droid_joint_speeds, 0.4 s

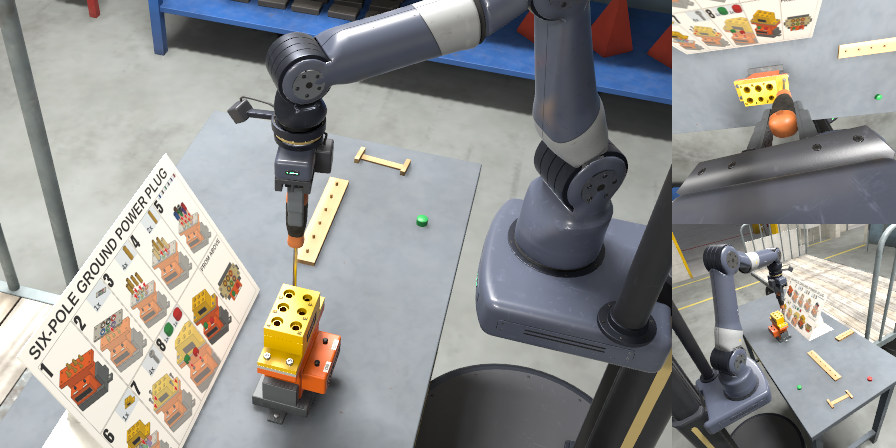R joints -35 27 73 0 80 25, 440 270 1126, 0 1 -100, 17 -99 -1, 31. Torso joints 541. Base. Camera 187 1100 1893, 17 -72 -68, -96 -27 4

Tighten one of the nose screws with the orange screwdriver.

[0.02, -0.01, 0.02, 0.00, -0.01, -2.26, 0.81, 0.000, 0.000, 0.000, 0.000]
